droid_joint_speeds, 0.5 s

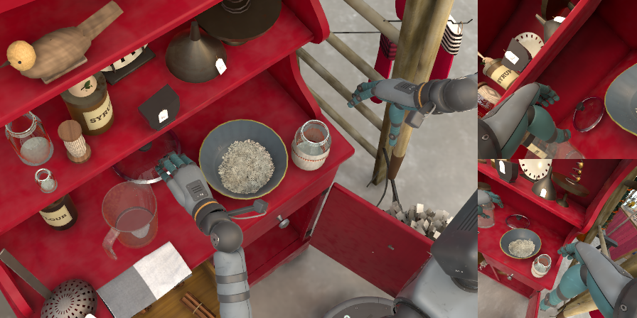R joints 130 52 -78 114 -82 94 -105, 385 -124 304, 4 23 -97, 100 -10 2, 96, tips 15 -12 123, 21 106 124, 4 107 126, -12 107 122, -28 105 102. L joints 61 51 -43 99 42 -50 20, 618 216 176, 59 -1 -81, -77 30 -57, 66, tips 15 -6 125, 21 -87 125, 4 -88 125, -13 -88 121, -27 -86 110. Torso joints 647. Camera 156 559 1446, 29 -33 -90, -71 -70 3

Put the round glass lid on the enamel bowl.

[0.00, 0.00, 0.00, 0.00, 0.00, 0.00, 0.00, 0.00, 0.000, 0.000, 0.000, 0.000, 0.000, 0.000, 0.000, 0.000, 0.000, 0.000, 0.000, 0.000, 0.000, 0.000, 0.000, 0.30, -0.31, -0.52, -0.81, 0.59, 0.65, -1.61, 0.31, 0.000, 0.000, 0.000, 0.000, 0.000, 0.000, 0.000, 0.000, 0.000, 0.000, 0.000, 0.000, 0.000, 0.000, 0.000, 0.000]
